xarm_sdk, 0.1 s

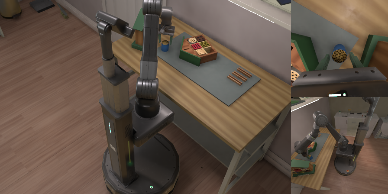R 490 291 77, 0 0 -100, -54 84 -1, 65. Base. Camera -717 -841 1387, 44 49 -75, 74 -67 0
arm.set_servo_cartesian([490.3, 291.2, 76.8, -179.7, 0.0, -147.1])
arm.set_gripper_position(500)
base.move(0.0, 0.0, 0.0)

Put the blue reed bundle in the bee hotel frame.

arm.set_servo_cartesian([490.3, 291.2, 76.8, -179.7, 0.1, -147.1])
arm.set_gripper_position(353)
base.move(-0.1, -0.1, 0.0)
